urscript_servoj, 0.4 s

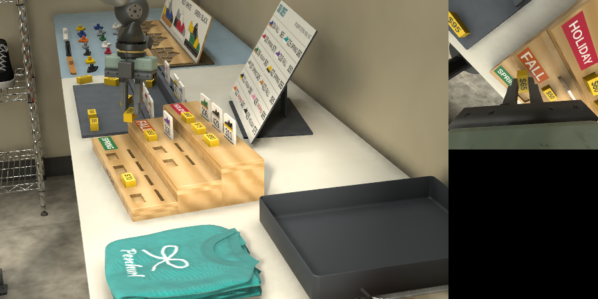R joints 27 45 18 96 -25 46 -60, 554 -155 101, -8 -8 -99, 90 -43 -4, 19. Torso joints 577. Base. Camera 403 -1795 612, 20 91 -35, 97 -23 -2
servoj([0.4787, 0.7901, 0.3126, 1.6819, -0.4450, 0.8098, -1.0493])
rq_move(211)
set_torso([0.577])
set_base([0.000, 0.000, 0.0000])

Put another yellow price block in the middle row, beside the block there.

servoj([0.6099, 0.8709, 0.3368, 1.5189, -0.5486, 0.8410, -1.4150])
rq_move(225)
